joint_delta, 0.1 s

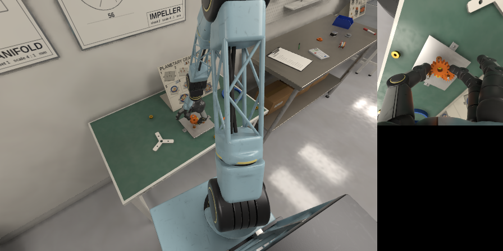R joints 18 31 3 124 -3 24 -51, 569 -138 91, 1 1 -100, 78 62 1, 43, tips 0 -34 176, 30 94 176, 0 32 178, -30 95 176. Torso joints 574. Camera 7 171 868, 55 -27 -79, -44 -90 0

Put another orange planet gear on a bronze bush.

R496509496502496490503485t500508498i500500500m500488497
